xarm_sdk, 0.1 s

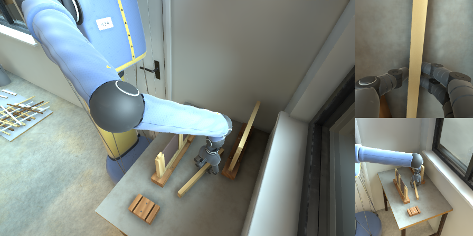R 745 -40 33, -5 1 -100, -99 11 5, 15, tips 0 -20 176, 15 19 178, -15 18 178. Base. Camera 922 -527 929, -42 55 -72, 79 62 2
arm.set_servo_cartesian([745.0, -39.5, 32.9, 177.1, 0.0, -96.1])
arm.set_gripper_position(86)
arm.move_thumb(0.0, -19.5, 175.7)
arm.move_index(15.2, 18.5, 177.8)
arm.move_middle(-15.2, 18.4, 177.6)
base.move(0.0, 0.0, 0.0)

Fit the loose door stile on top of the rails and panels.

arm.set_servo_cartesian([745.0, -39.5, 33.3, 177.1, 0.1, -96.1])
arm.set_gripper_position(3)
arm.move_thumb(0.0, 0.3, 167.3)
arm.move_index(15.2, 3.5, 171.6)
arm.move_middle(-15.2, 3.1, 171.3)
